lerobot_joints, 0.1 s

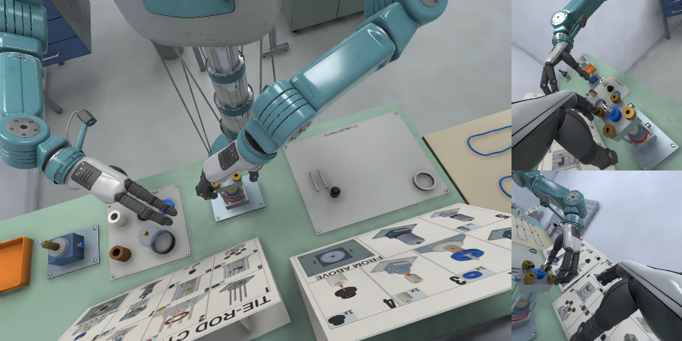R joints 42 17 -46 68 91 -46 -50, 524 0 203, 4 47 -88, 44 78 44, 96, tips 15 -12 123, 21 106 124, 4 106 125. L joints 40 36 -53 92 67 -58 -28, 457 129 164, 1 0 -100, -42 91 0, 71, tips 15 -5 124, 20 -92 125, 4 -89 125. Torso joints 509. Base. Camera 658 256 669, -42 -15 -90, -14 99 -10
{"right_j1.pos": 42.5, "right_j2.pos": 17.5, "right_j3.pos": -46.2, "right_j4.pos": 68.1, "right_j5.pos": 90.8, "right_j6.pos": -45.7, "right_j7.pos": -49.6, "right_grip.pos": 100, "right_thumb_x.pos": 15.1, "right_thumb_y.pos": -12.0, "right_thumb_z.pos": 123.1, "right_index_x.pos": 21.2, "right_index_y.pos": 105.7, "right_index_z.pos": 124.2, "right_middle_x.pos": 4.1, "right_middle_y.pos": 106.2, "right_middle_z.pos": 125.3, "left_j1.pos": 40.0, "left_j2.pos": 36.0, "left_j3.pos": -52.9, "left_j4.pos": 92.2, "left_j5.pos": 67.0, "left_j6.pos": -58.3, "left_j7.pos": -27.9, "left_grip.pos": 73, "left_thumb_x.pos": 14.6, "left_thumb_y.pos": -5.0, "left_thumb_z.pos": 124.3, "left_index_x.pos": 20.0, "left_index_y.pos": -91.8, "left_index_z.pos": 125.4, "left_middle_x.pos": 4.0, "left_middle_y.pos": -89.2, "left_middle_z.pos": 124.8, "t1.pos": 509.2, "forward.pos": 0.0, "left.pos": 0.0, "turn_left.pos": 0.0}

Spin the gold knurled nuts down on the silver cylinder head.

{"right_j1.pos": 42.3, "right_j2.pos": 17.8, "right_j3.pos": -46.4, "right_j4.pos": 69.0, "right_j5.pos": 90.4, "right_j6.pos": -45.5, "right_j7.pos": -48.9, "right_grip.pos": 100, "right_thumb_x.pos": 15.0, "right_thumb_y.pos": -11.9, "right_thumb_z.pos": 123.1, "right_index_x.pos": 21.2, "right_index_y.pos": 105.6, "right_index_z.pos": 124.3, "right_middle_x.pos": 4.0, "right_middle_y.pos": 106.1, "right_middle_z.pos": 125.3, "left_j1.pos": 34.5, "left_j2.pos": 38.9, "left_j3.pos": -54.2, "left_j4.pos": 105.5, "left_j5.pos": 59.2, "left_j6.pos": -58.4, "left_j7.pos": -17.2, "left_grip.pos": 72, "left_thumb_x.pos": 14.0, "left_thumb_y.pos": -5.3, "left_thumb_z.pos": 124.3, "left_index_x.pos": 21.5, "left_index_y.pos": -88.8, "left_index_z.pos": 125.9, "left_middle_x.pos": 4.0, "left_middle_y.pos": -89.1, "left_middle_z.pos": 124.8, "t1.pos": 509.2, "forward.pos": 0.1, "left.pos": 0.1, "turn_left.pos": 0.0}
